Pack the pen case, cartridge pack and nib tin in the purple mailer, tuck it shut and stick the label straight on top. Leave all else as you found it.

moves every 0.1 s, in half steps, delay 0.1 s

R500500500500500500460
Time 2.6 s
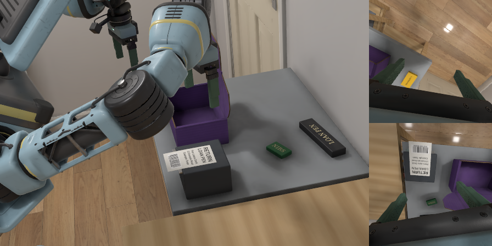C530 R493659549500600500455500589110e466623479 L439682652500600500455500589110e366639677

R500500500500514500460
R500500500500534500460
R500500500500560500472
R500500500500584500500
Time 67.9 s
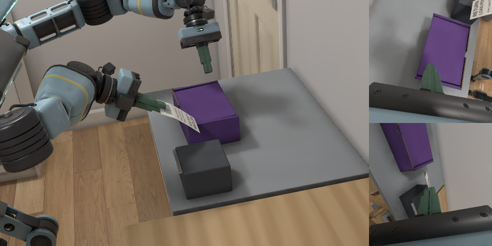C530 R471671564585551515550414509000e412634480 L498682623514582445403500475000e418644680

R544500592
R542502587501498498500
R536504577e520500576
R533504567e511490571
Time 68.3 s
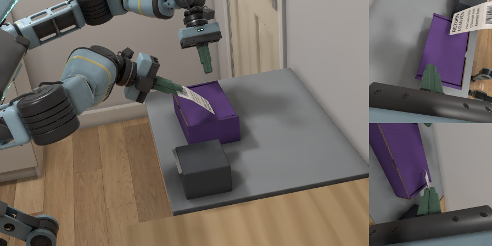C530 R481671584585551517550414510000e420634500 L498682623514582445403500475000e418644680

R533504563
R529504560
R522504549
R517502533
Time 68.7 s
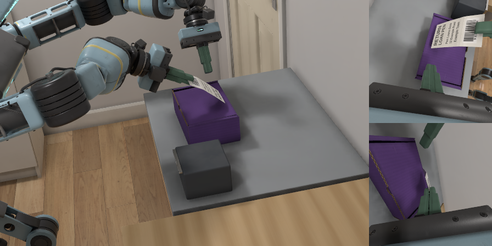C530 R488673598585550517549414510000e423634515 L498682623514582445403500475000e418644680

R508502515
hold
R500500500
hold
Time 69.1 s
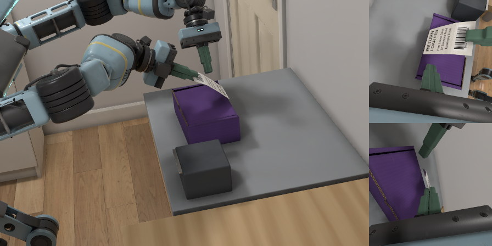C530 R490673603585550517549414510000e423635520 L498682623514582445403500475000e418644680

hold
R501506496
R501514492
R492520491
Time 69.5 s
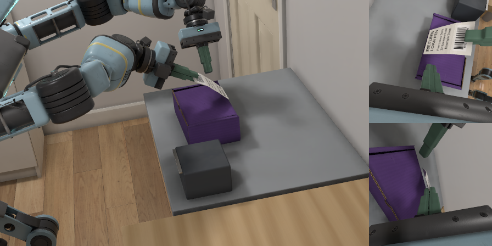C530 R490674602585550517549413510000e423635520 L498682623514582445403500475000e418644680

R483520495
R480522496499500502500
R482524496499500504500 L501500498
R485528495498500506500 L503504484499498502500
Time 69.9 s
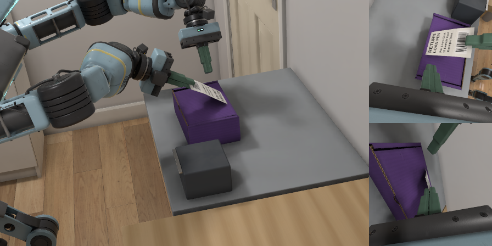C530 R487678601584551517550414510000e424637518 L498682623514582445403500475000e418644680

R486530498499500508500 L506508466
R489530496499500508500 L511514445500498500500
R492528498498500506500 L513518433500496500500
R494524498498500506500 L509518438
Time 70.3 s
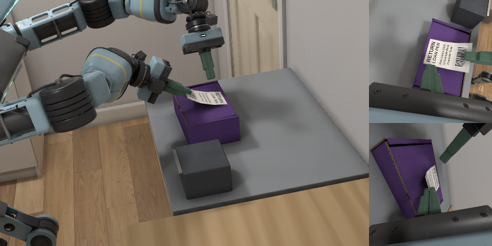C530 R484685601582555516554417511000e424639517 L499684614515582445403500474000e420645676

R496516501 L508514456500498500500
R497508501499500502500 L506522468
L505532477e502510486
Re499492502 L504532487e500510494
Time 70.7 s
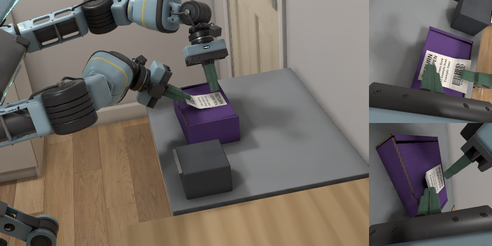C530 R484688600580557516556418511000e425641518 L501689605515582445404499472000e422647668

L501524496e500508500
L500514500
L500512500500500500500
hold
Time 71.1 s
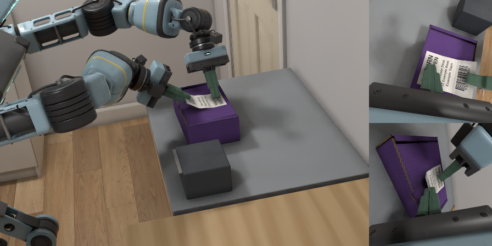C530 R484688601581557516556418511000e425640518 L501692604516582444404500472000e423648667

hold
L496500501
L488488498
L469486492
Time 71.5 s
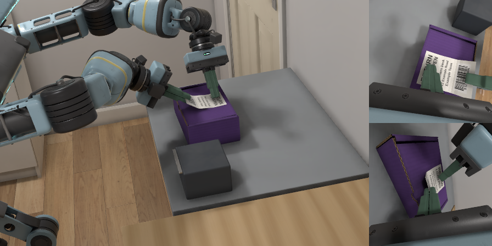C530 R484688601580557516556418511000e425640518 L501692603516582445404500472000e422648668

L452494491
L460508494
L478518495
L492518498
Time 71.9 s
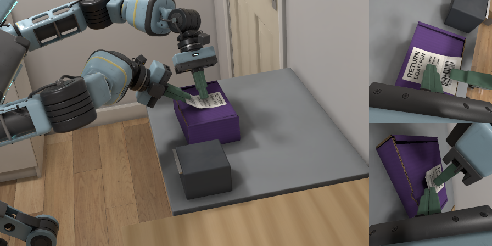C530 R483688601580557516556418511000e425640518 L493691602516582445404500472000e420645675

R503498499500500500512 L496518499
hold
L498516499501500503500
hold
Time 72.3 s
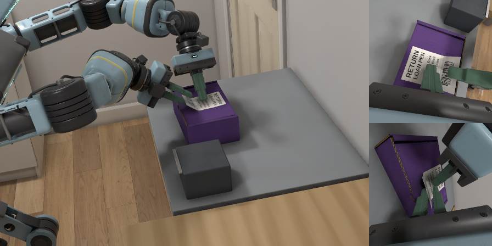C530 R484688601580558516556418512012e425640518 L492692602516581444404500472000e419646677

hold
R496498499
R490494499 L498512499
R480486496 L496500499
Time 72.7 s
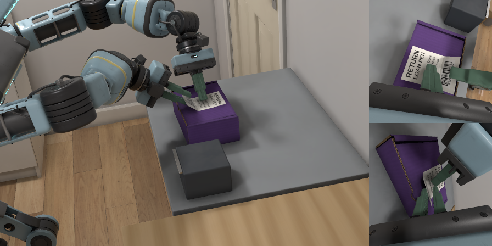C530 R483687600580557516556418512012e424640518 L492692602517581444404500472000e419646677

R469478492 L492488498
R457468490 L481476494
R451464489 L467472492
R466466476 L461488492
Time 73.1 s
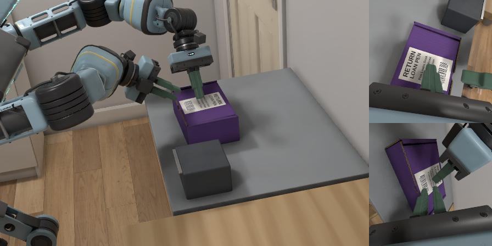C530 R475682599580557516556418511012e423637515 L489689601516582445404500472000e419644678

R482470465 L464506495
R490472459 L477518495
R491472457e485476455 L489524496
R491472457 L496526499
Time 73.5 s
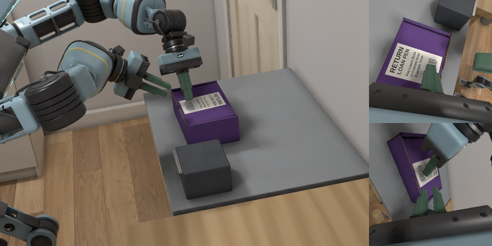C530 R471675591580557516556418511012e421632508 L483690600516582445404500472000e416642682

R491474462 L500522500
R495486477
hold
hold
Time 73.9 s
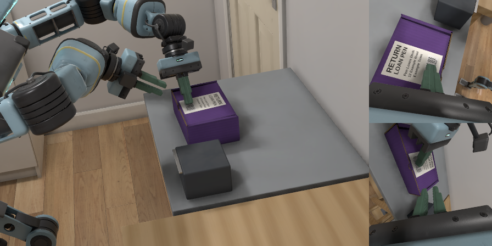C530 R469671585580557516556418511012e418629500 L483692600516581444404500472000e416644683

R502500501
hold
R503500499
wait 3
R502500501500500500540 L502502501
R502500501500500500540 L501488503502500501540
R502500501500500500540 L498464508500500500540
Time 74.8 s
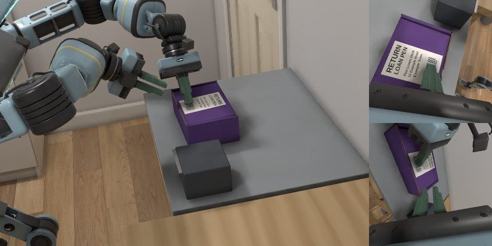C530 R469671585580557516556418511013e418629500 L483692600516582444404500472000e416644683

R500500500500500500540 L491442516500500500540
R498500499500500500538 L480438538500500500540e476466530
L469442559500500500540
L465444571500500500535
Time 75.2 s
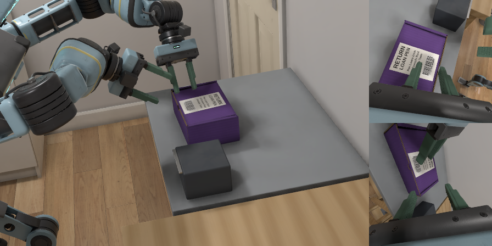C530 R469671585580557516556418511071e418628500 L481682604516582445404500472045e413638686

L463448570
L467452563
L472460556
L479470540
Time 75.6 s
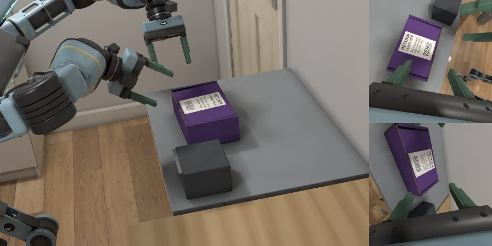C530 R469671585580558516556418511080e418628500 L473671619516582445404500472080e404635698

L488482524
L494492511
hold
hold
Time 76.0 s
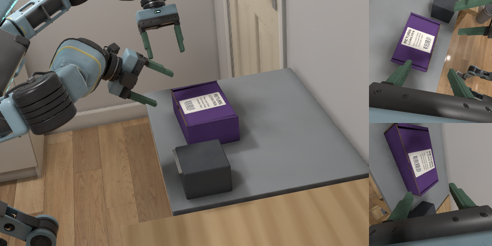C530 R469671585580557516556418511080e418628500 L470666625516582445404500472080e400634702

hold
hold
hold
R499500502 L501502498
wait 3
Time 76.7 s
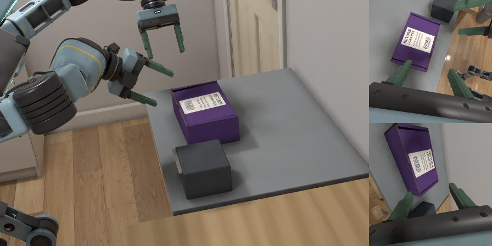C530 R469671585580557516556418511080e418628500 L470666625516582445404500472080e400634702

hold
hold
hold
hold
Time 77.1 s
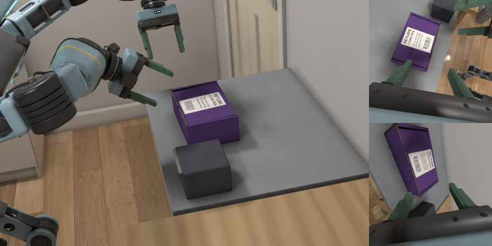C530 R469671585580557516556418511080e418628500 L470666625516582445404500472080e400634702

hold
hold
hold
hold
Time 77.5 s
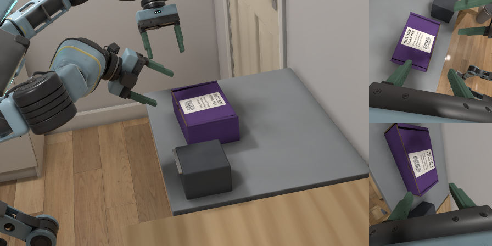C530 R469671585580557516556418511080e418628500 L470666625516582445404500472080e400634702

done
